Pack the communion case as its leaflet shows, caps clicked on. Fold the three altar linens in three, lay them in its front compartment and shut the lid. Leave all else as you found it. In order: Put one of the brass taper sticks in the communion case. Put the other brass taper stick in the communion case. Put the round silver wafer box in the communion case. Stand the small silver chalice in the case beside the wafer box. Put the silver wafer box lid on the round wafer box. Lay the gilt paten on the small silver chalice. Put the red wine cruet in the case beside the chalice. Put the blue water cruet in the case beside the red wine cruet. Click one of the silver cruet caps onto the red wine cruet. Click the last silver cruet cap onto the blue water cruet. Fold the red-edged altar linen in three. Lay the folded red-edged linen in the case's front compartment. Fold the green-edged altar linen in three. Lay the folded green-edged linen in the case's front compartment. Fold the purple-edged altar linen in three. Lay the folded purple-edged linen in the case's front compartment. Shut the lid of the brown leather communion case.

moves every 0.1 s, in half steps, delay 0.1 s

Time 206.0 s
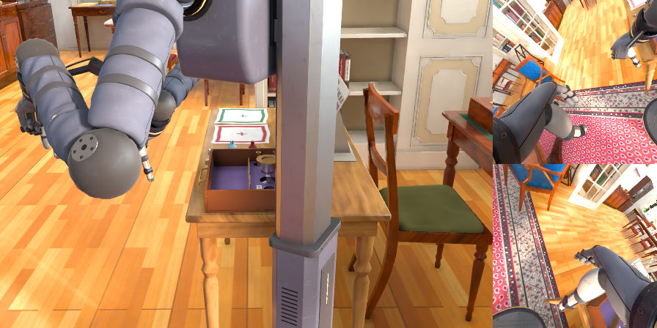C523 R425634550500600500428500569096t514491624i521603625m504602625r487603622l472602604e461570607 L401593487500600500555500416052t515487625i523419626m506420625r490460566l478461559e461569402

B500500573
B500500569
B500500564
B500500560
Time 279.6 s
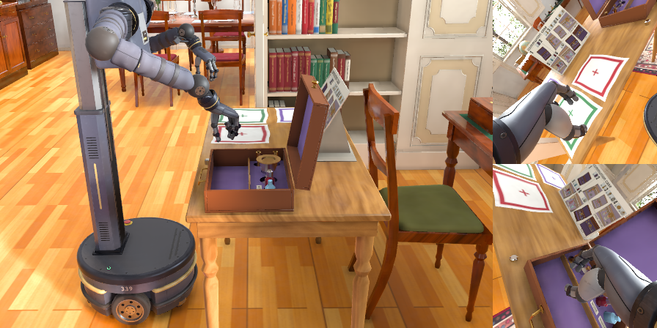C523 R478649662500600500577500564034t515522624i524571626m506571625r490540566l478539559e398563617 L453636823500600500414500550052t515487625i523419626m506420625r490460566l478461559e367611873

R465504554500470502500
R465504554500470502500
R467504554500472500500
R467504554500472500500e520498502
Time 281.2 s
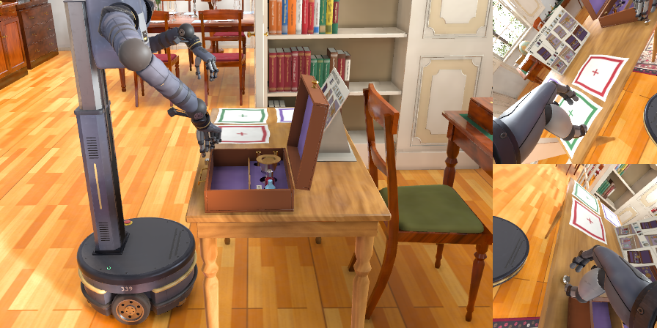C523 R461675690500600500533500594034t515522624i524571626m506571625r490540566l478539559e419573623 L453636823500600500414500550052t515487625i523419626m506420625r490460566l478461559e367611873

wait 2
R500500500
R500504500
R502508500
R502510500
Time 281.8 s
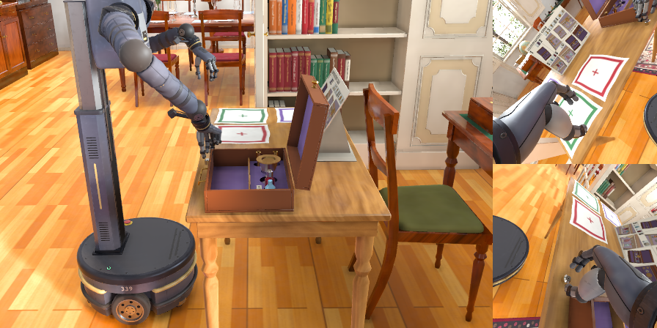C523 R461676690500600500533500594034t515522624i524571626m506571625r490540566l478539559e419573624 L453636823500600500414500550052t515487625i523419626m506420625r490460566l478461559e367611873

R500514500
R498518500
R500518498
R500518500
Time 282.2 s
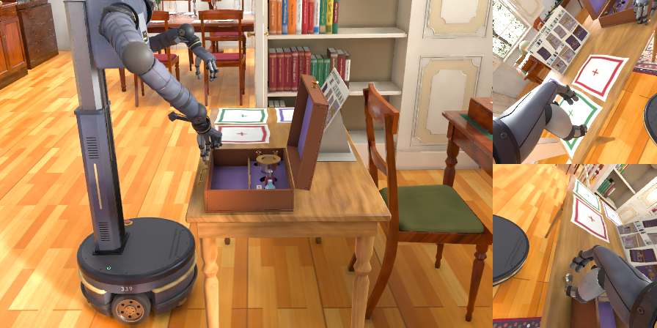C523 R461679690500600500533500594034t515522624i524571626m506571625r490540566l478539559e420575625 L453636823500600500414500550052t515487625i523419626m506420625r490460566l478461559e367611873

R502514500
R500512500
R500508500
R500504500
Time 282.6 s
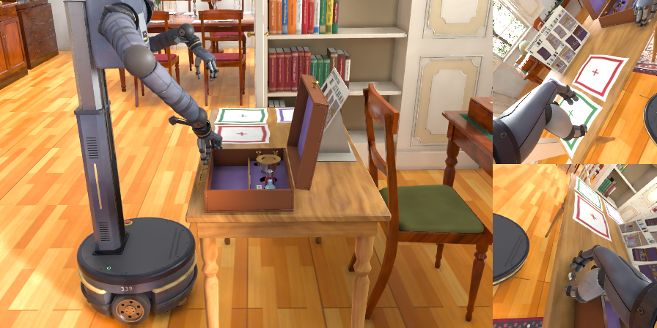C523 R461682690500600500533500594034t515522624i524571626m506571625r490540566l478539559e421577625 L453636823500600500414500550052t515487625i523419626m506420625r490460566l478461559e367611873

Re504498502
hold
hold
hold
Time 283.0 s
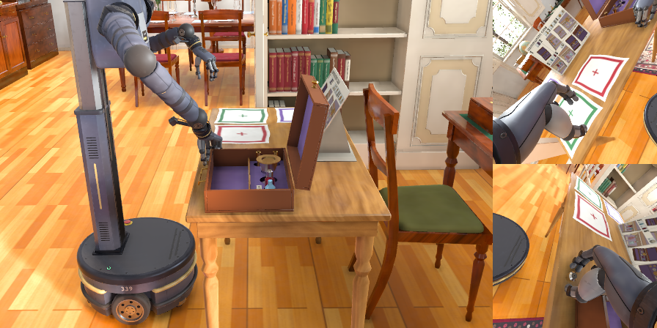C523 R462683690500600500533500594034t515522624i524571626m506571625r490540566l478539559e421577625 L453636823500600500414500550052t515487625i523419626m506420625r490460566l478461559e367611873

Rt500503500i500495500m500496500
Rt500504500i500494500m500495500
R500500500t500504500i500494500m500495500
Rt500504500i500494500m500495500
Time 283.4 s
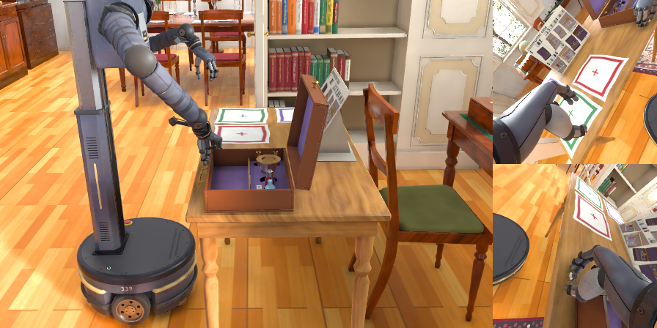C523 R461683690500600500533500594025t515526624i524566626m506566625r490540566l478539559e421577625 L453636823500600500414500550052t515487625i523419626m506420625r490460566l478461559e367611873

Rt500503500i500494500m500495500
Rt500503500i500494500m500495500
Rt500504500i500494500m500495500
Rm500495500
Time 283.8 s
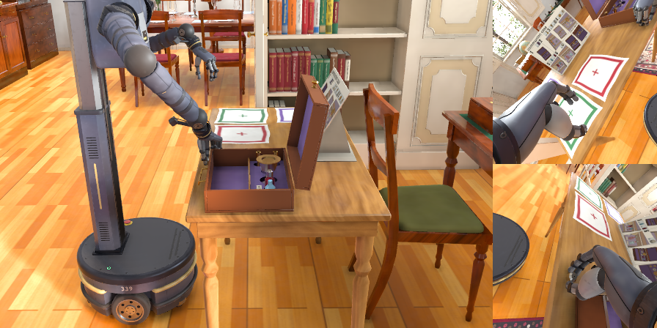C523 R462683690500600500533500594016t515529624i524559626m506560625r490540566l478539559e421577625 L453636823500600500414500550052t515487625i523419626m506420625r490460566l478461559e367611873

Rt500501500i500498499m500499500
Rt501509498i499494498m500497498r500500499l501500499
Rt502518494i498491496m500493496r500500497l501500497
Rt502524491i497488495m500490495
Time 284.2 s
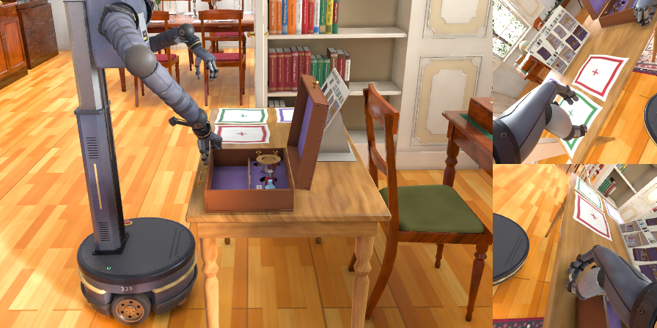C523 R461683690500600500533500594013t515530624i524557626m506559625r490540564l479539558e421577625 L453636823500600500414500550052t515487625i523419626m506420625r490460566l478461559e367611873

Rt502522492r500500497l501500497
R500500500t502522493i498488496m499489496r500500497
Rm499489495l500500498
Rr500500497l500500498
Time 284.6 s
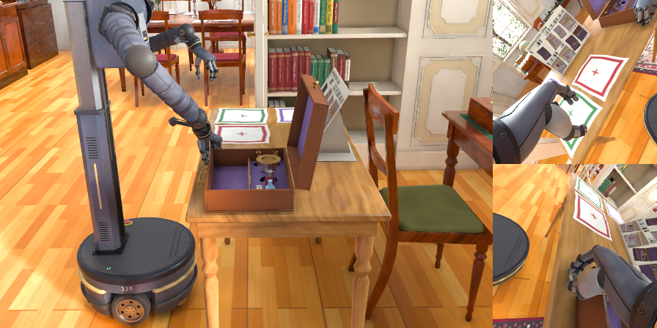C523 R461683690500600500533500594011t515531624i524556625m506559625r490540561l479539555e421577625 L453636823500600500414500550052t515487625i523419626m506420625r490460566l478461559e367611873

hold
Rt503522492r500501497l500501498
hold
hold
R500494500r499501499l500501499
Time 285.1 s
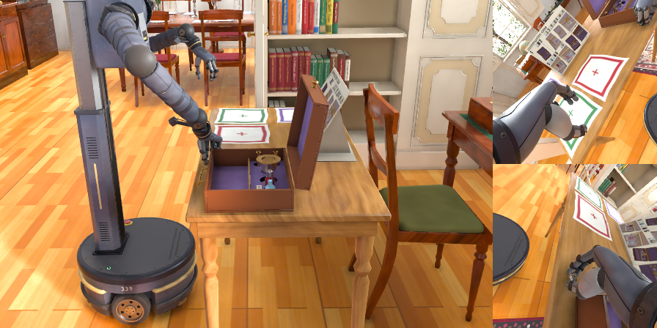C523 R461683690500600500533500594011t515531624i525556626m506559625r490541557l479540552e421577625 L453636823500600500414500550052t515487625i523419626m506420625r490460566l478461559e367611873

R500486500
R500474500
R500462500t504522492r500501499l500501499
R500448500
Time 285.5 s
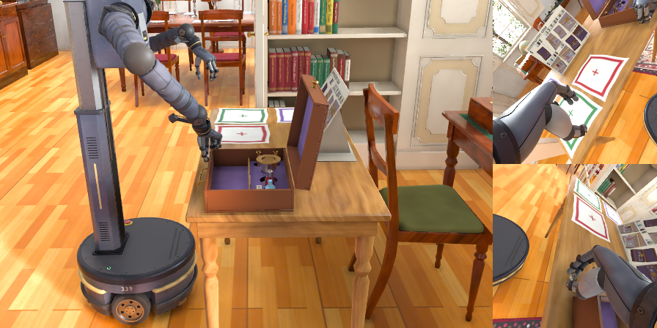C523 R462677690500600500533500594011t515531624i525556626m506559625r490542556l478542552e419574624 L453636823500600500414500550052t515487625i523419626m506420625r490460566l478461559e367611873

R500436500
R502428496
R506426492500504500500
R514436478500510500500
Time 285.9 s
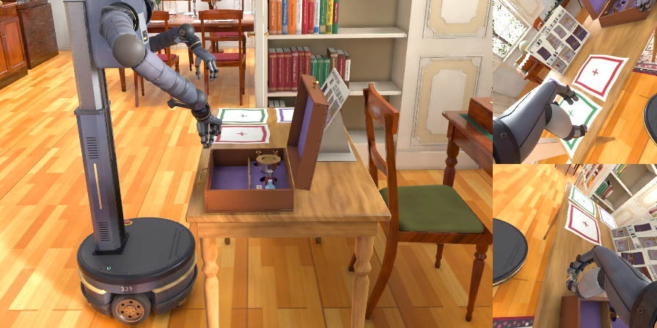C523 R462662689500600500534500594011t516531624i525556626m506559625r490542556l478542551e412567620 L453636823500600500414500550052t515487625i523419626m506420625r490460566l478461559e367611873

R524448464500516502500
R529464450500520502500
R533476442502524500500
R531486442502528500500
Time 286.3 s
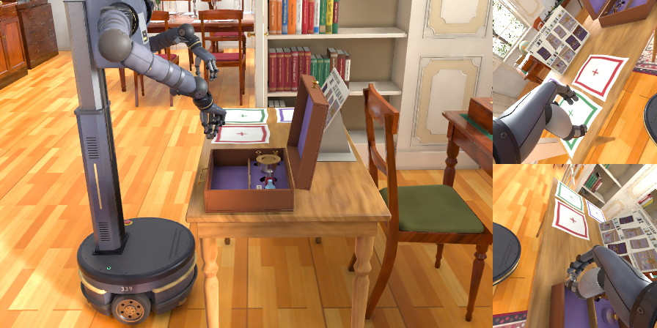C523 R468653679500600501548499588011t516531624i525556626m506559625r490542556l478542551e404564618 L453636823500600500414500550052t515487625i523419626m506420625r490460566l478461559e367611873

R527492444500528500500
R523496448500528500500
R521500450500528500500
R521500450500528500500
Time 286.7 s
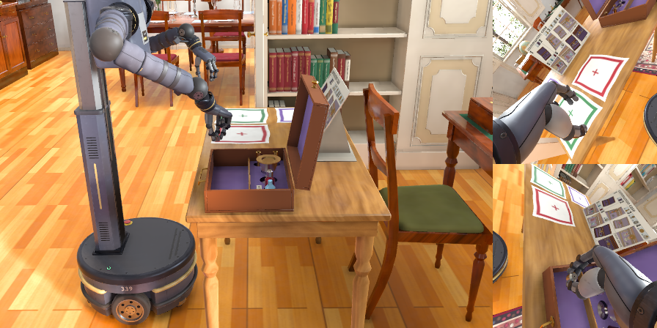C523 R473652667500600501566499575011t516531624i525556626m506559625r490542556l478542551e399563617 L453636823500600500414500550052t515487625i523419626m506420625r490460566l478461559e367611873

R521500448500528500500
R519500448500528500500
R519500450500528500500
R521500448500530500500
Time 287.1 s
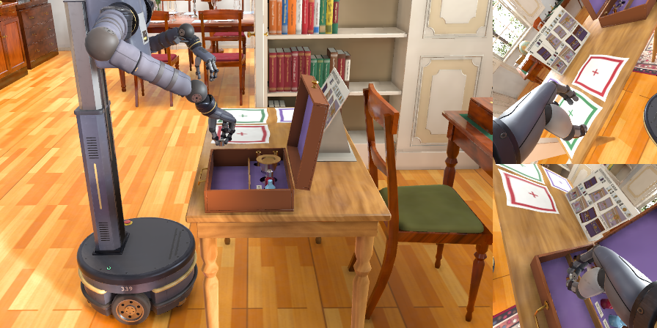C523 R478652656500600502580499559011t516531624i525556626m506559625r490542556l478542551e397563617 L453636823500600500414500550052t515487625i523419626m506420625r490460566l478461559e367611873

R521500448502530500500
R521500450502528500500
R521500450500528500500
R521500450500528500500
